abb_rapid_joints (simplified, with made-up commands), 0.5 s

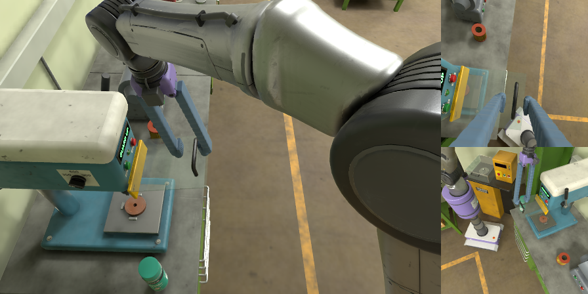R joints 8 23 85 -13 74 51, 685 -185 520, -6 -21 -98, -82 -55 17, 49. Torso joints 386. Camera 353 157 1179, 33 -48 -81, -82 -58 1
MoveAbsJ [8.4,22.9,85.0,-12.9,74.3,50.8], v10, fine, tool0;
g_MoveTo 49.0;
Set_torso [386.2];

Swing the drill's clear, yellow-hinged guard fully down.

MoveAbsJ [8.4,23.2,86.3,-13.6,72.7,51.2], v30, fine, tool0;
